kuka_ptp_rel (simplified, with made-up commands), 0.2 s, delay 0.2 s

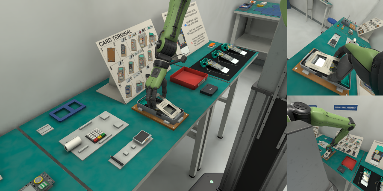R joints -60 63 101 0 61, 195 -400 883, -4 12 -99, 99 12 -3, 66, tips 15 6 124, 24 88 125, 6 85 125, -10 41 65. Torso joints 879. Base. Camera 791 93 1443, -59 -57 -57, -70 71 0

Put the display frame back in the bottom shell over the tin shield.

PTP_REL {A1 -0.11, A2 0.26, A3 0.04, A4 0.01, A5 0.24}
GRIP(50.3)
SET_torso({t1 -3.9})
